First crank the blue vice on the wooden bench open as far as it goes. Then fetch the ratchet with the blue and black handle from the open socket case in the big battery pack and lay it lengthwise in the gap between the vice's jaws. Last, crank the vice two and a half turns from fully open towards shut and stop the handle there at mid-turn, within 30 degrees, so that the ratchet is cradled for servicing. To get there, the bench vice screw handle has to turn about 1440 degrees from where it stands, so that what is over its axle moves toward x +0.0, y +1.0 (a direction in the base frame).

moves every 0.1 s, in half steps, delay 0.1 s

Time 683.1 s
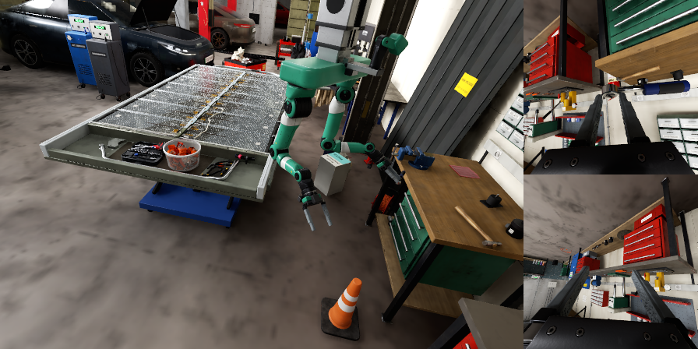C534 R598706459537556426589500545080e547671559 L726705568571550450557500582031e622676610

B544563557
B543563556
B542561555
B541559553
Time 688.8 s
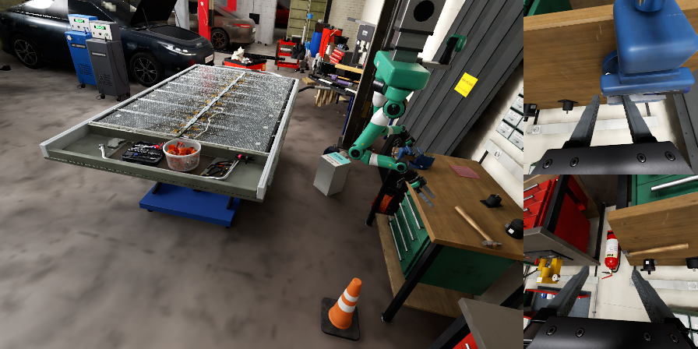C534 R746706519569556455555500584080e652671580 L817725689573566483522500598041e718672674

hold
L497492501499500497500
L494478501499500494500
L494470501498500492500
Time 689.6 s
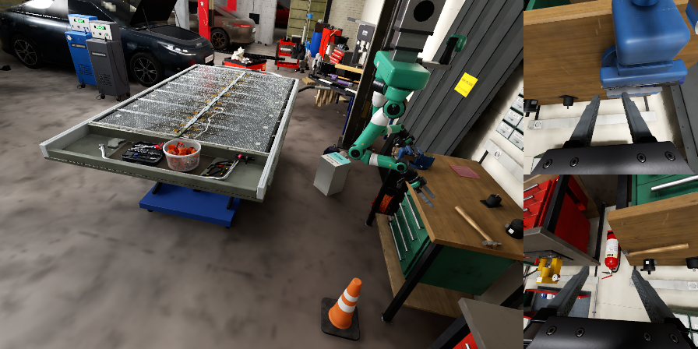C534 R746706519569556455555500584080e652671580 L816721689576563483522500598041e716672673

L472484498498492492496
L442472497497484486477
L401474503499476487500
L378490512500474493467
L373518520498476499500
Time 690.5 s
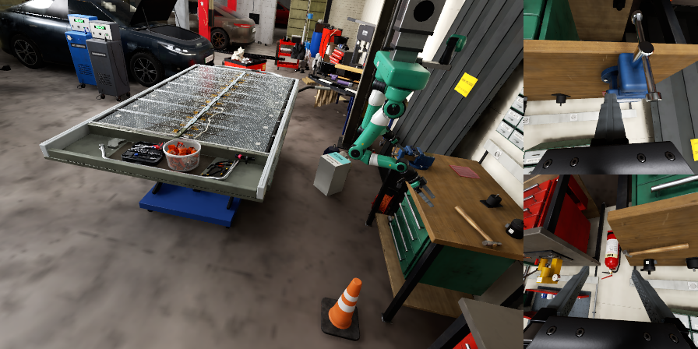C534 R746706519569556455555500584080e652671580 L788726693581558495504503600000e692676660

L488630518494508508500
L496628531498502513500
L504618551505494518500
L513586584511484515500
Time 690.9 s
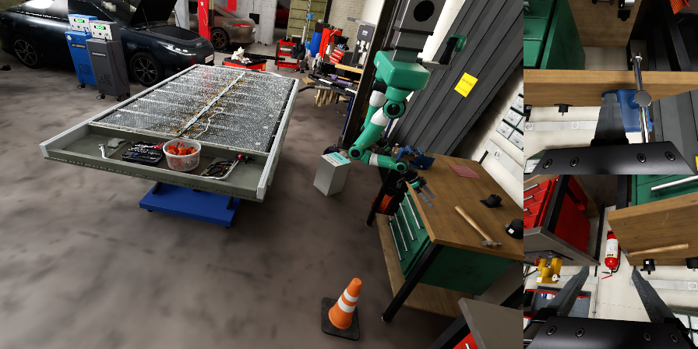C534 R746706519569556455555500584080e652671580 L786747697579560491507506600000e703675670

L519548607518480510500
L522496614518478498500
L525448609517480490500
L520408577511486481500
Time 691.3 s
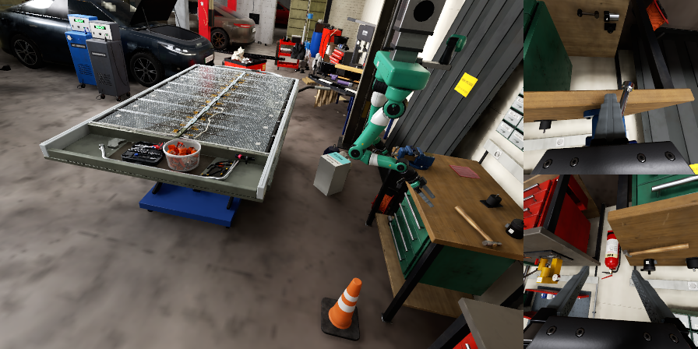C534 R746706518569556455555500584080e652671580 L789754713577563504497497600000e710673679

L514382533506494477500
L506380480499504477500
L497396433491514482500
L487444392484520492500
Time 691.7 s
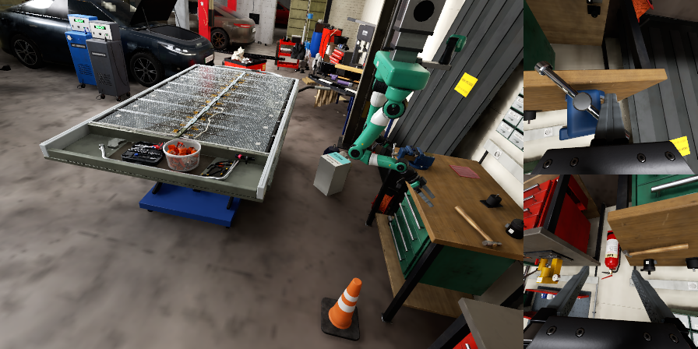C534 R746706519569556455555500584080e652671580 L791735716585553507494496600000e702675671

L479492374483524500500
L480546384485522511500
L483586411488518518500
L489614459494508523500
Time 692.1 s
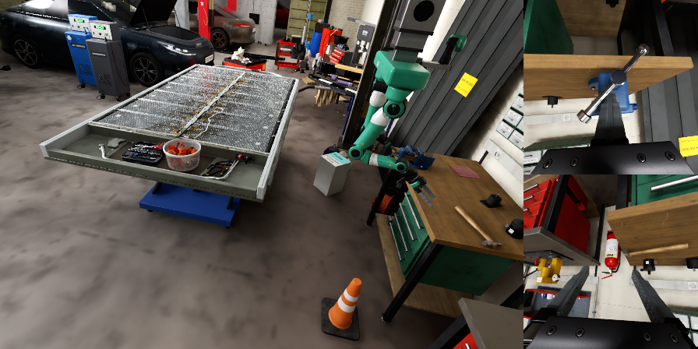C534 R746706519569556455555500584080e652671580 L788735700584554494505504600000e698676665

L495622507500500524500
L503604556508490520500
L511572594514482515500
L518518616518478502500
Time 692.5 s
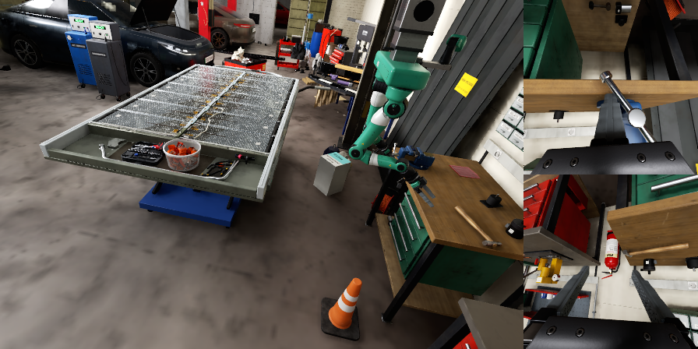C534 R746706518569556455555500584080e652671580 L789754703577564496503503600000e708674675

L523468619519476494500
L523420593514482483500
L517390557509490480500
L509378501501502477500
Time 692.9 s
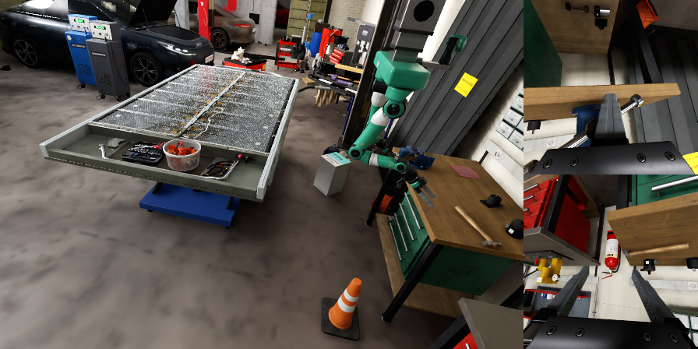C534 R745706518569556455555500584080e652671580 L791749718580560509493495600000e708673677

L502384455495510479500
L491424407486518488500
L482472381482522498500
L479528382483524508500
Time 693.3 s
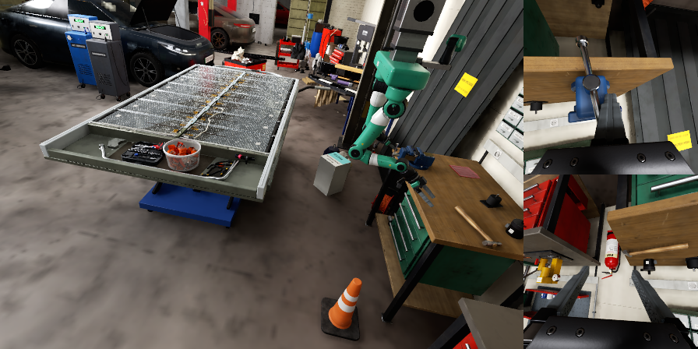C534 R746706519569556455555500584080e652671580 L791732708585552501499500600000e700676667

L481572400487520515500
L486606442493512522500
L492622487500502524500
L501612542507492522500
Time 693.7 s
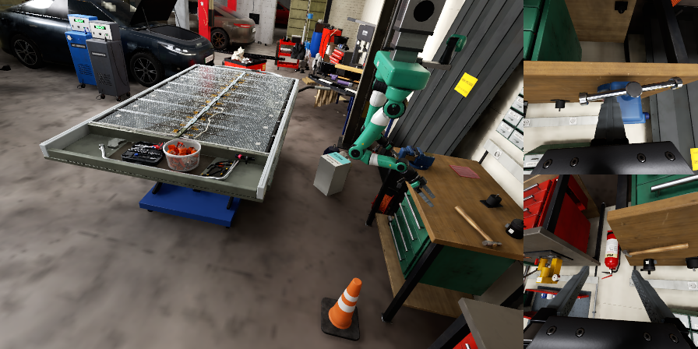C534 R746706519569556455555500584080e652671580 L789743697581558491507505600000e702675668

L510588582513484516500
L517538611515478506500
L522488621517476497500
L524434603515480486500
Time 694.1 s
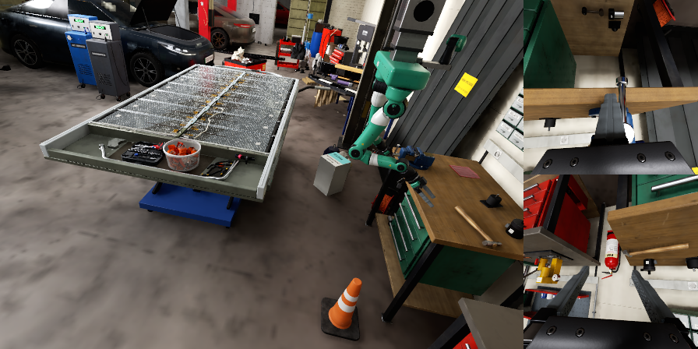C534 R746706518569556455555500584080e652671580 L791754711577563503497498600000e712672679

L520400574511486481500
L512386528506496477500
L508386491500504478500
L503410463496508485500
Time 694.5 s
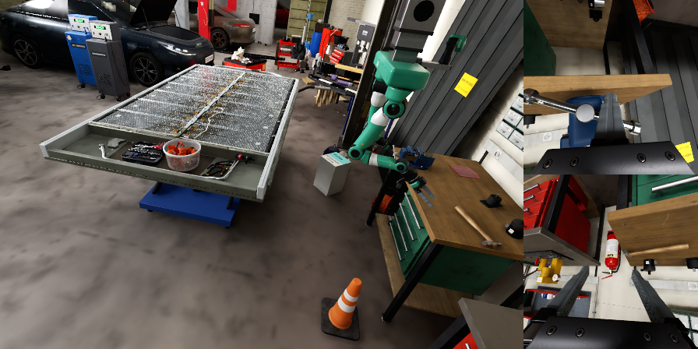C534 R745706519569556455555500584080e652671580 L793741719583555510492495600000e706674674

L497442454494508491500
L496470463495506494500
hold
L500494493498502499500
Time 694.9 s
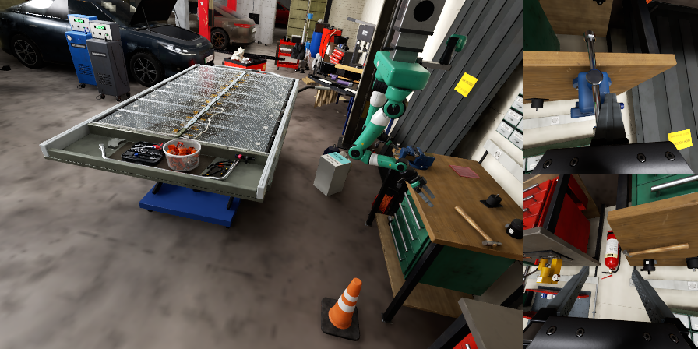C534 R746706519569556455555500584080e652671580 L793731712586551505496498600000e701675669

L499498497
hold
hold
L477492506502498501500
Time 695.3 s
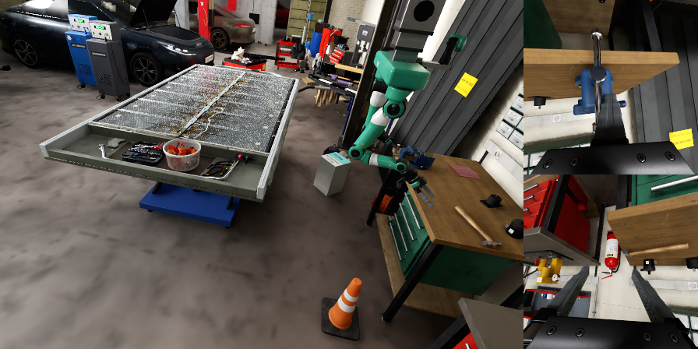C534 R746706519569556455555500584080e652671580 L793731712586551504496498600000e701675669

L453482512502496501500
L427470518504490501500
L416466520503484499500
L414466516501476498500
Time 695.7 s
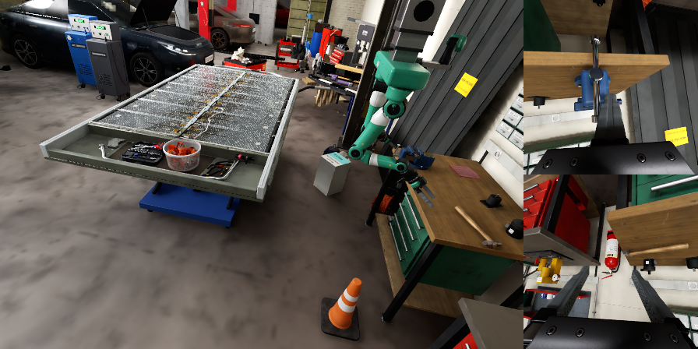C534 R746706519569556455555500584080e652671580 L783727715585551509492496600000e696676663

L416468510498470496532
L419468505496466495500
L423470503497464493540
L432474504497468493540
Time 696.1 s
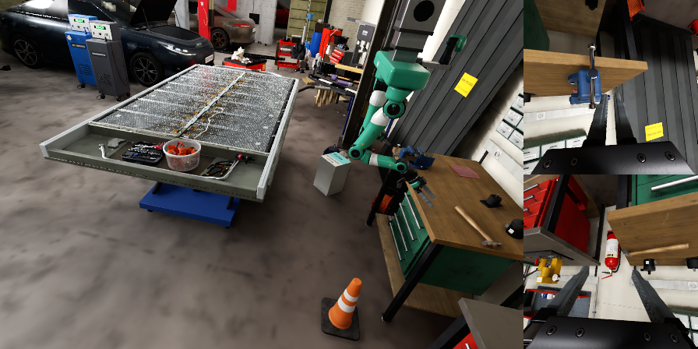C534 R746706519569556455555500584080e652671580 L767721716583549525472499596032e689674650

L444478503498474496540
L463486504499482497533
hold
hold
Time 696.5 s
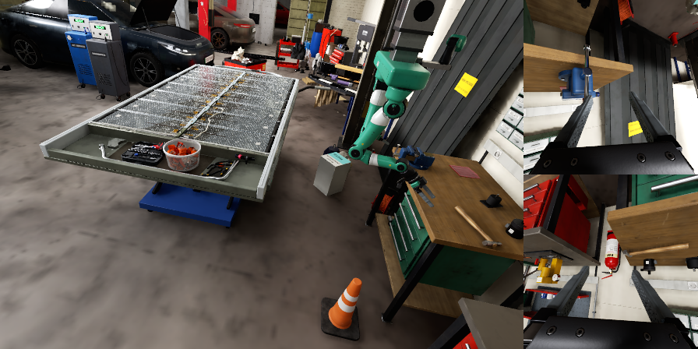C534 R746706519569556455555500584080e652671580 L761719717581548533462500593072e687673643

hold
hold
hold
hold
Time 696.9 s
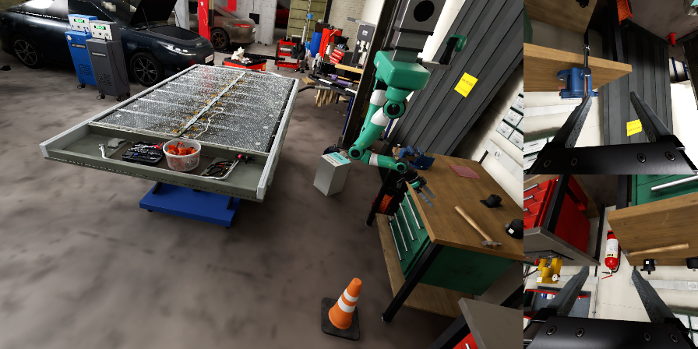C534 R746706519569556455555500584080e652671580 L762719717581548533462500593072e687673643

hold
hold
hold
hold
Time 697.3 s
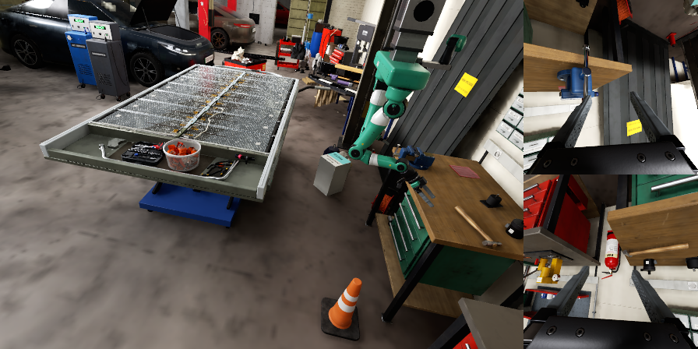C534 R746706519569556455555500584080e652671580 L762719717581548533462500593072e687673643

done
